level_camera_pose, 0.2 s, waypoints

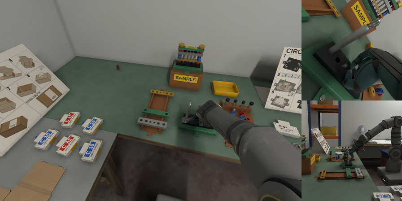R 226 512 410, 16 99 4, 24 -8 97, 5, tips 15 25 90, 15 49 93, 5 36 57. Base. Camera 1345, 0 69 73, 100 0 0
R556628353516599504524492597005t500500500i500500500m500500500 B500500500

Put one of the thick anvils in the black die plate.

R557622353516599504524492597014t500495501i498508499m500500504
